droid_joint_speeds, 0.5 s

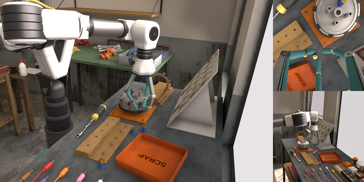R joints 113 37 -103 111 102 -84 40, 567 -109 87, 0 0 -100, 85 53 0, 27, tips 0 -20 199, 17 10 199, -17 10 199. Torso joints 293. Base. Camera 848 -803 482, -37 84 -40, 91 42 4

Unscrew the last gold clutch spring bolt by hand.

[0.30, -0.23, -0.05, 0.16, 0.28, 0.11, 2.29, 0.85, 0.000, 0.000, 0.000, 0.000, 0.000, 0.000, 0.000, 0.000, 0.000, -0.006, 0.000, 0.000, 0.000]
